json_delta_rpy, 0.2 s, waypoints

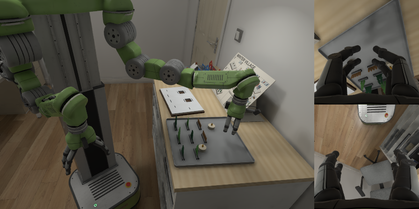R 368 -125 964, 0 0 -100, 0 100 0, 126, tips 18 -74 147, 18 74 147, -18 74 147, -18 -74 147. L 577 477 953, 0 0 -100, 46 -89 0, 28, tips 18 22 146, 18 -22 146, -18 -22 146, -18 22 146. Base. Camera 874 -197 1524, -65 51 -57, 60 80 3

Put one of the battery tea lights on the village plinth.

{"right": {"position": {"x": -0.4, "y": -0.1, "z": 0.1}}, "left": {"position": {"x": -37.7, "y": 6.6, "z": -6.3}, "rotation": {"roll": -0.1, "pitch": 0.1, "yaw": 5.5}, "grip": 0.23, "index": {"index_x": 0.0, "index_y": -0.3, "index_z": 0.1}, "middle": {"middle_x": 0.0, "middle_y": -0.3, "middle_z": 0.1}, "ring": {"ring_x": 0.0, "ring_y": 0.3, "ring_z": 0.1}}}
